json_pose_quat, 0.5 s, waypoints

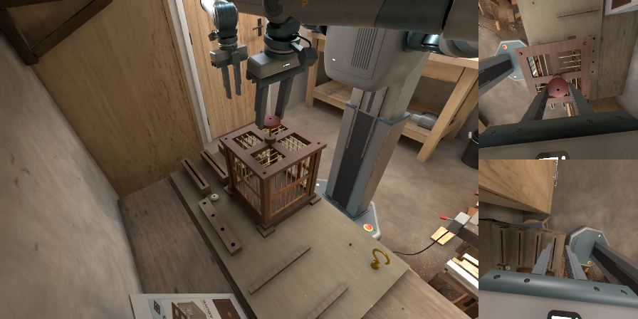R 470 -232 246, 0 0 -100, -100 -8 0, 32. L 536 108 321, 2 -19 -98, 100 7 0, 53. Base. Camera 826 526 623, -31 -69 -65, -87 48 -9
{"right": {"position": [0.470, -0.232, 0.246], "rotation": [0.002, -0.733, 0.680, 0.000], "gripper": 0.032}, "left": {"position": [0.536, 0.108, 0.321], "rotation": [0.072, 0.680, 0.727, -0.065], "gripper": 0.053}, "base": [0.000, 0.000, 0.000]}

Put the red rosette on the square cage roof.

{"right": {"position": [0.470, -0.233, 0.246]}, "left": {"position": [0.536, 0.108, 0.312], "gripper": 0.043}}
